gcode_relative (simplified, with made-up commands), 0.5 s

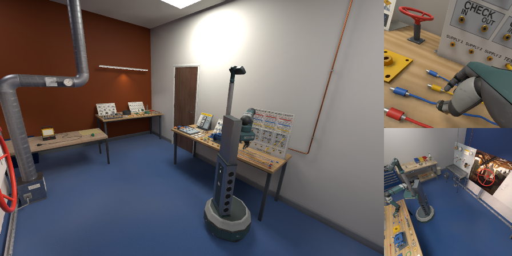R 363 390 840, -15 34 -93, 93 37 -2, 14, tips 15 26 124, 15 67 126, 6 43 74. Base. Camera -883 -1442 1711, 24 93 -28, 97 -23 5

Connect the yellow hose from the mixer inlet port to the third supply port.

G91 G1 X23.5 Y32.6 Z-33.5 A-0.6 B-0.2 C0.8 S13.6
